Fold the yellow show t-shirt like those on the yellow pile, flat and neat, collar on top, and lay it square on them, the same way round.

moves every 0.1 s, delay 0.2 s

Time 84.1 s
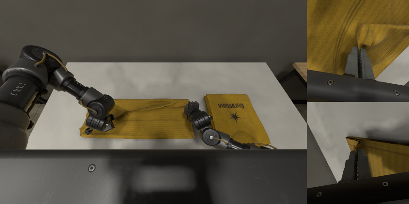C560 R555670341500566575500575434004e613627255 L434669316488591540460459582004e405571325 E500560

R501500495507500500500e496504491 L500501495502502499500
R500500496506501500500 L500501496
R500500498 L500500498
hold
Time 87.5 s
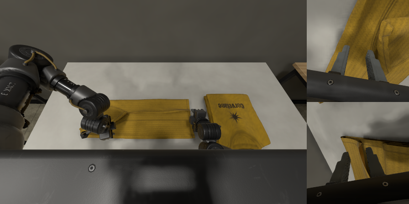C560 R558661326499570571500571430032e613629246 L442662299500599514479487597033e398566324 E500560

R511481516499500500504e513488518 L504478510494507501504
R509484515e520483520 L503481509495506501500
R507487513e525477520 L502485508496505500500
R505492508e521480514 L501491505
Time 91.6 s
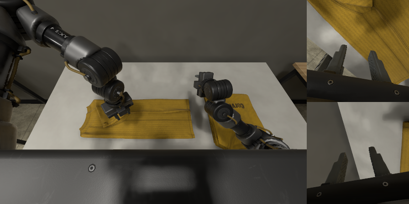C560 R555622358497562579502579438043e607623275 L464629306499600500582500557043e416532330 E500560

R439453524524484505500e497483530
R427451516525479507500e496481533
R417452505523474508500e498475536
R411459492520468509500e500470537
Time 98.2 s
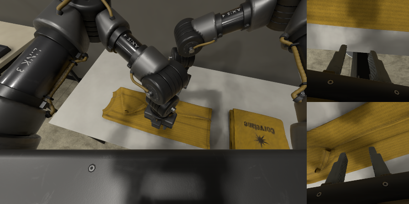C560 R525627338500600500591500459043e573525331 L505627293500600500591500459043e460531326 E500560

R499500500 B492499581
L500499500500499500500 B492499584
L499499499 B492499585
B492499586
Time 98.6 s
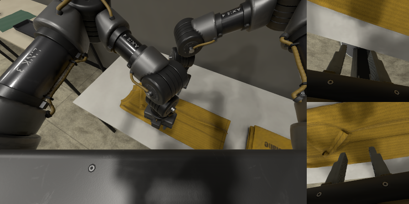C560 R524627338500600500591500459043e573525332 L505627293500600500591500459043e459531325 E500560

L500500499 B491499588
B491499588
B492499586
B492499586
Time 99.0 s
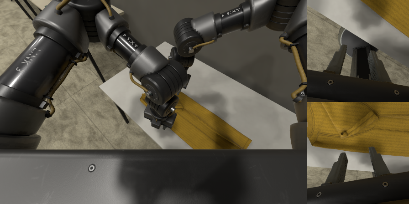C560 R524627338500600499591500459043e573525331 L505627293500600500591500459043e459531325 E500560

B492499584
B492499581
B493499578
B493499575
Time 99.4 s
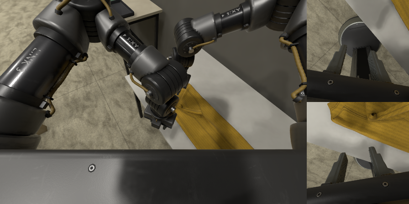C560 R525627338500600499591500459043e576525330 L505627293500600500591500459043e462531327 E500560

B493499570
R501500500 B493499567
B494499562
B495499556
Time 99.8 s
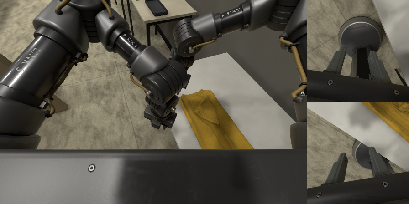C560 R525627338500600500591500459043e574525331 L505627293500600500591500459043e460531326 E500560

B495499550
R501500500 B496499544
L501500500 B497499538
B497499532
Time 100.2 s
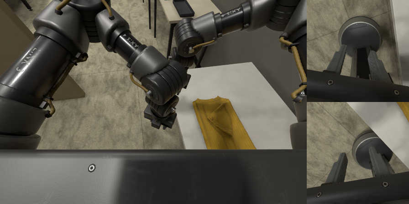C560 R525627338500600500591500459043e576525330 L505627293500600500591500459043e463531327 E500560

R501500500 L501500500500501500500 B498499524
B499499517
B500499510
R501500500 B498499504
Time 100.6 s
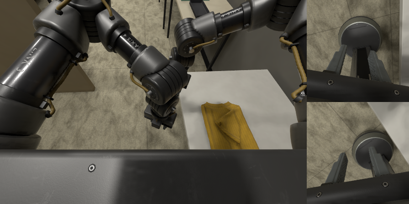C560 R525627338500600500591500459043e576525330 L505627294500600500591500459043e462531327 E500560

B493499501
B483499500
B473499497
R499498496501500500500 B463500493
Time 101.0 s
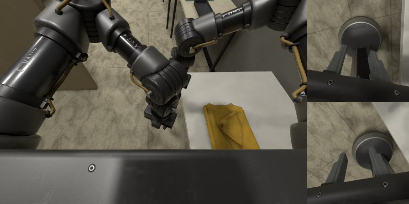C560 R525627338500600499591500459043e576525328 L505627293500600500591500459043e462531325 E500560

B454500491
B446501493
B440501493
B435501494
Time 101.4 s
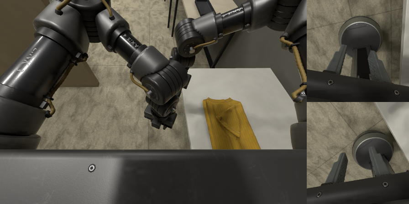C560 R525627338500600500591500459043e577525329 L505627293500600500591500459043e462531327 E500560

B431501496
B429501497
B429501497
B430501498
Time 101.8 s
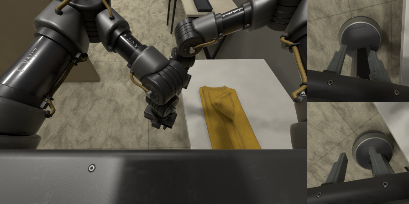C560 R525627338500600500591500459043e577526330 L505627293500600500591500459043e463531327 E500560

B433501499
B437501499
B443501500
B450501501
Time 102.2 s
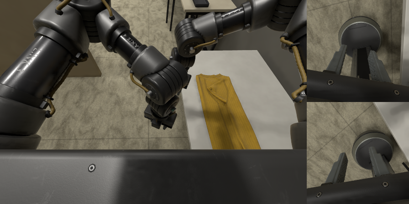C560 R525627338500600500591500459043e577526327 L505627294500600500591500459043e462531324 E500560

B458501502
B468501502
B478501502
B488501502
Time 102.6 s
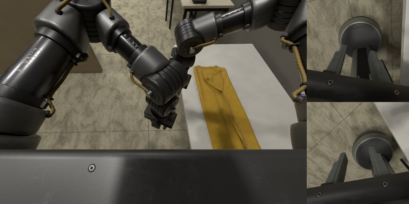C560 R525627338500600500591500459043e577526329 L505627294500600500591500459043e463531327 E500560

B497501500
B502501493
B506501483
B508501473
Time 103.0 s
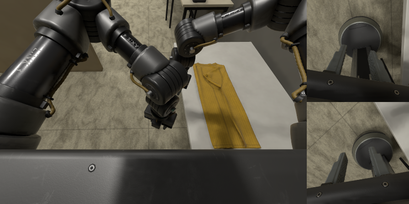C560 R525627338500600500591500459043e577525330 L505627294500600500591500459043e463531327 E500560

R502500499 L502500499 B511501463
B513501454
R502500500 B516500446
L501500501 B518500439
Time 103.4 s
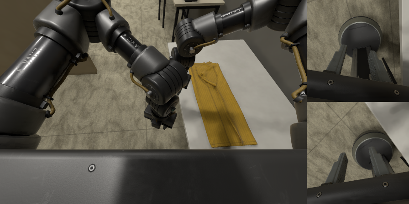C560 R525627338500600500591500459043e579526329 L505627294500600500591500459043e465531329 E500560

B520500432
B522500426
B523499419
B524499414
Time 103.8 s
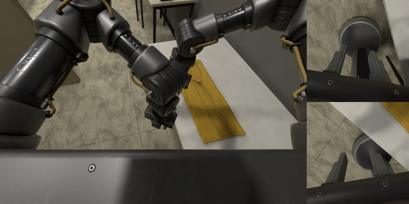C560 R526627338500600500591500459043e580525329 L506627293500600500591500459043e466531329 E500560

B525499411
R501500499 B526499410
B527498408
B527498407
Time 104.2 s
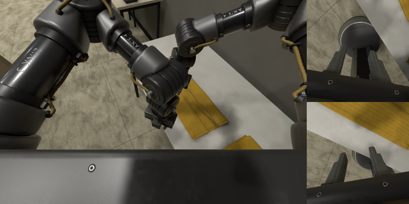C560 R525627338500600500591500459043e580525328 L505627293500600500591500459043e466531329 E500560

R501500500 B526498408
B524498413
B524498417
B523498421
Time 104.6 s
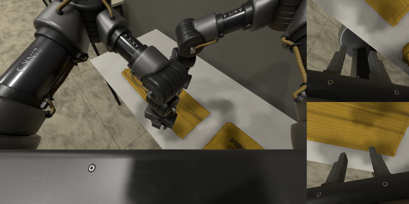C560 R526627338500600500591500459043e580525328 L505627293500600500591500459043e466531329 E500560

B521498427
B519498434
R499499499 B517499442
B515499452
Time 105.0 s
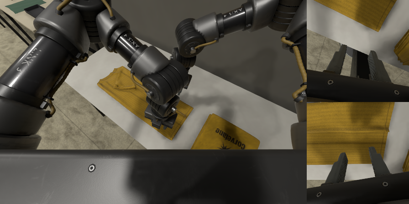C560 R526627338500600500591500459043e580525329 L505627293500600500591500459043e465531329 E500560

B512499461
B510499469
R499500500 B506499479
R499500500 B504500489
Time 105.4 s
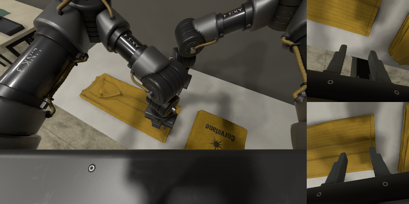C560 R525627338500600500591500459043e577525329 L505627293500600500591500459043e463531327 E500560

R498500500 L499500499
R498499499
hold
hold
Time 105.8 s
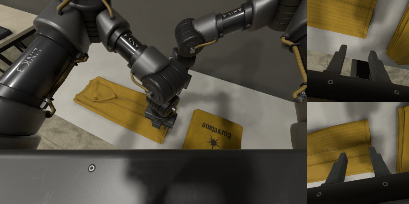C560 R525627338500600500591500459043e577526330 L505627293500600500591500459043e463531327 E500560

hold
hold
R500502500 L500502500
R499508500e500508500 L500508500e500508500
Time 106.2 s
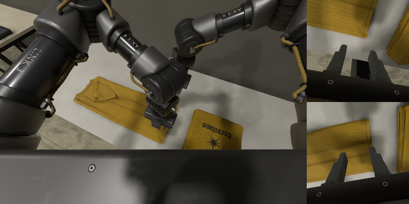C560 R525627338500600500591500459043e577525330 L505627293500600500591500459043e463531327 E500560

R499517500e500517500 L500516500e500517500
R500524500e500524500 L500524500e500524500
R501528500e500527501 L500529500e501528500
R501527500e500526501 L500527500e501526500
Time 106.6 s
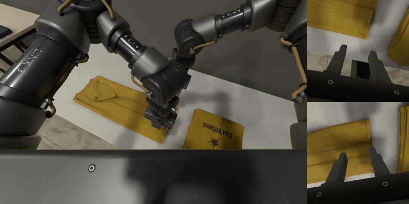C560 R525627338500600500591500459043e577527330 L505627294500600500591500459043e463533327 E500560

R500523500e500523500 L500523500e500523500
R500522500e500522500 L500522500e500522500
R500521499e500521500 L500521499e500521500
R500515499e501517499 L500515499e499516499
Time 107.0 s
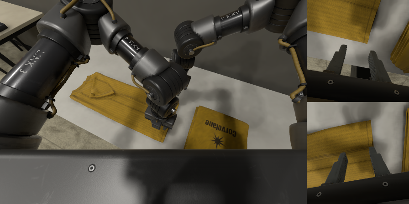C560 R525628338500600500591500459043e577528330 L505628293500600500591500459043e463534327 E500560

R500506500 L500506500
hold
hold
hold
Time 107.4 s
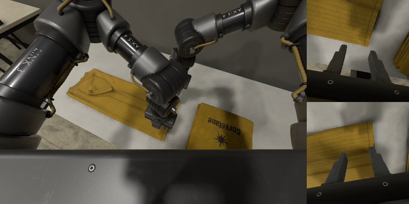C560 R525626338500600500591500459043e577525329 L505627293500600500591500459043e463531327 E500560

hold
R502510500 L501510500
R504521499 L502520499
R507533498 L504532498
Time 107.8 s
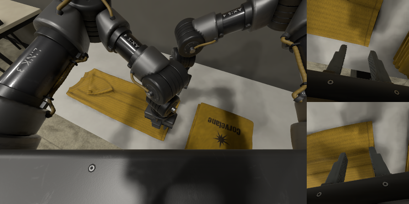C560 R525627338500600500591500459043e577526330 L505627293500600500591500459043e463532327 E500560

R508539498500501500500 L505538499500501500500
R508539498 L504539498
R507536498 L503535499
R504529499e498519502 L502529499
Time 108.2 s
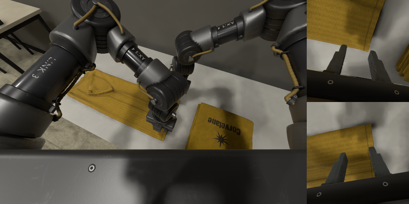C560 R528640337500600500591500458043e578537332 L507640293500600500591500458043e466544327 E500560

R502523499e496517501 L501524499
R500518500e497513501 L500519499
R500517499500501500500 L499516499e497518500
R500512500 L500511501e495518500
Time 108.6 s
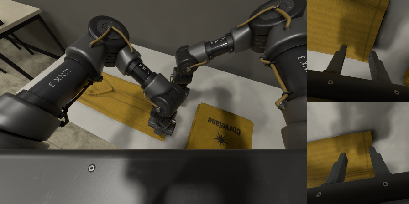C560 R529651337500600500591500458043e577545332 L508651292500600500591500458043e468553327 E500560

R500510499 L500509500e493518501
R500505500 L500505500
L500503500
L500503500
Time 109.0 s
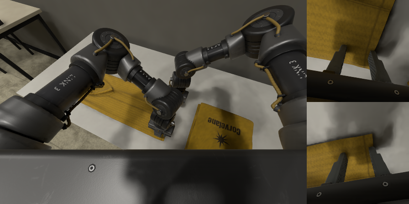C560 R529656337500600500590500457043e577548332 L508656293500600500591500458043e466560327 E500560

R500503500
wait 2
R500503500500500500497 L500502500500500500496
R500503500500500500497
hold
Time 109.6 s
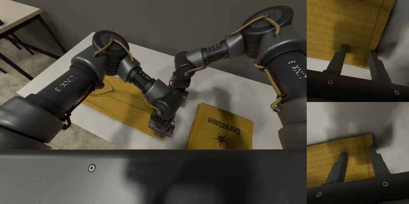C560 R529656337500600500590500457043e576548333 L508656293500600500591500458043e466560327 E500560

R500503500500500501497
R500503500500500501495 L499503500500500500495
hold
hold
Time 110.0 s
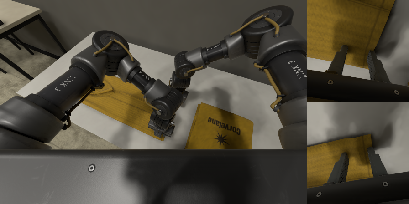C560 R529656337500600500590500457036e577548333 L508656293501600500591500458035e466560327 E500560

hold
R500503500500500500495 L499502501500500501496
hold
hold
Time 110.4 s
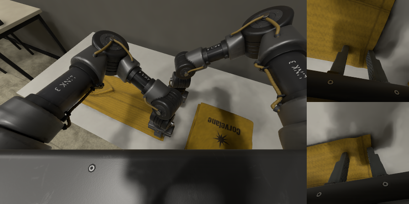C560 R529656337500600500590500457032e577548333 L508656293500600500591500458032e466560327 E500560

hold
R500503500499500500495 L499503500499500500494
hold
L500503500
hold
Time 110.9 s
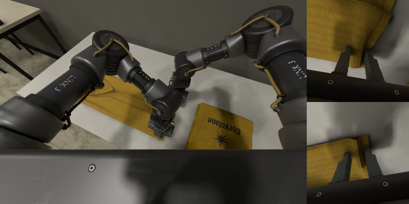C560 R529656337500600500590500457028e576548333 L508656293500600500591500458027e465560327 E500560

R500503500500500500495 L500503500500500501495
hold
hold
hold
